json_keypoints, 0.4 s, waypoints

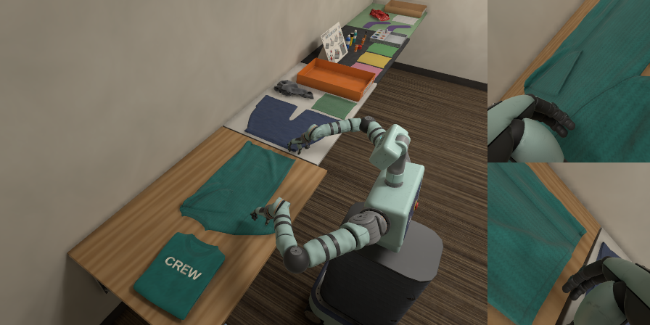R 624 -274 72, 0 0 -100, 100 0 0, 45, tips 13 11 104, 18 68 105, 3 68 105. L 521 269 72, 0 0 -100, -100 0 0, 45, tips 13 -11 104, 18 -68 105, 3 -69 105. Base. Camera 74 1070 1302, 41 -60 -68, -83 -56 0
{"right": {"points": [624.4, -273.7, 192.1, 591.7, -274.1, 72.2, 656.4, -274.1, 72.0], "thumb": [12.7, 10.7, 104.4], "index": [17.7, 67.8, 105.3], "middle": [3.3, 68.3, 105.1]}, "left": {"points": [521.0, 268.4, 191.8, 488.6, 268.6, 71.7, 554.0, 268.8, 71.9], "thumb": [12.9, -10.6, 104.3], "index": [17.9, -68.1, 105.2], "middle": [3.4, -69.0, 105.2]}, "base": [0.0, 0.0, 0.000]}

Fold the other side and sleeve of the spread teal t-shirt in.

{"right": {"points": [621.3, -258.4, 168.9, 592.5, -258.7, 49.0, 649.6, -258.7, 48.8], "thumb": [12.9, 14.3, 104.3], "index": [17.7, 64.9, 105.2], "middle": [3.3, 65.7, 104.6]}, "left": {"points": [483.2, 255.5, 169.8, 454.8, 255.6, 49.8, 511.2, 255.7, 49.7], "thumb": [12.8, -15.1, 104.3], "index": [17.8, -64.6, 105.2], "middle": [3.4, -67.0, 105.2]}, "base": [-0.1, 0.0, 0.000]}
